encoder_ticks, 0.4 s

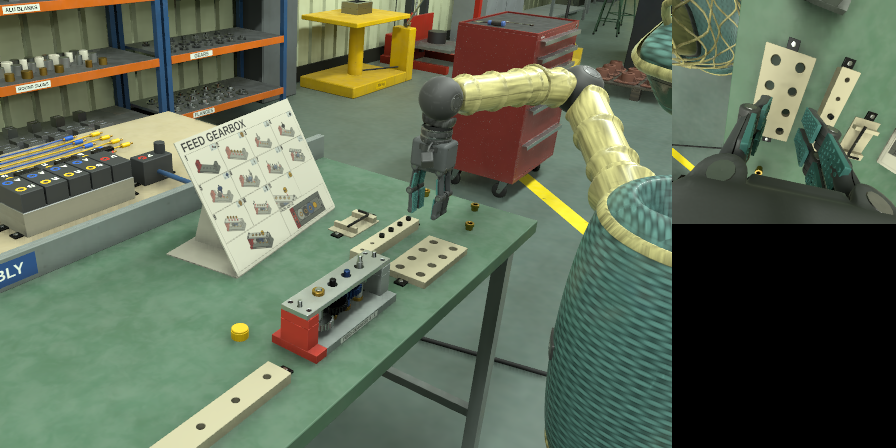R joints 147 71 55 135 -65 -93 -12, 472 -312 960, 1 1 -100, 95 -33 0, 42. Torso joints 453. Base. Camera 305 977 1527, 25 -87 -44, -95 -29 4
3716,2861,2677,3582,1310,995,1908,42,453,0,0,2048

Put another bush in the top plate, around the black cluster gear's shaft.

3774,3030,2671,3583,1268,841,1814,42,453,0,0,2048
